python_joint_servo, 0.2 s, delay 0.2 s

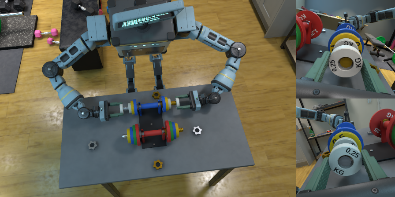R joints 91 63 -87 99 -2 54 -115, 463 -168 885, -1 100 0, 100 1 -1, 58. L joints 93 64 -90 101 -1 52 -118, 461 166 885, 1 -100 -1, -100 -1 -1, 58. Torso joints 360. Base. Camera 1122 -49 2151, -49 3 -87, 11 99 -2
right.servo_j([1.581, 1.097, -1.520, 1.734, -0.039, 0.945, -2.014])
right.gripper.move(0.058)
left.servo_j([1.619, 1.111, -1.573, 1.765, -0.011, 0.904, -2.054])
left.gripper.move(0.058)
torso.move(0.360)
base.move(0.000, 0.000, 0.000)

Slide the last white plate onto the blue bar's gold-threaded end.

right.servo_j([1.571, 1.045, -1.508, 1.773, -0.052, 0.855, -2.003])
right.gripper.move(0.048)
left.servo_j([1.609, 1.055, -1.558, 1.798, -0.020, 0.815, -2.044])
left.gripper.move(0.048)
